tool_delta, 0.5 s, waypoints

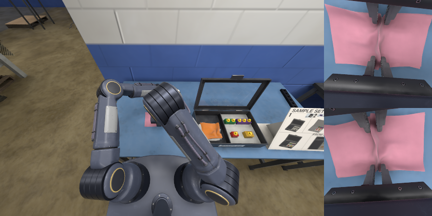R -19 728 373, 0 99 15, 100 0 -2, 15. L -19 727 470, 0 99 -16, -100 0 2, 14. Base. Head 0 54. Camera 743, 0 81 58, 100 0 0

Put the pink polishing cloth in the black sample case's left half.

R499500503500500500495 L500500504500500500495 B500500500 E499500
